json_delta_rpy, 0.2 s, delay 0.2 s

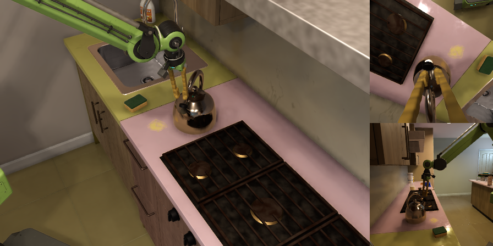R 653 -535 198, 14 -5 -99, -9 99 -6, 14. Camera -350 -1025 1069, 67 32 -67, 42 -91 -1

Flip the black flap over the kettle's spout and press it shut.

{"arm": {"position": {"x": -0.1, "y": -1.7, "z": 0.6}, "rotation": {"roll": 0.8, "pitch": -0.7, "yaw": -1.3}}}
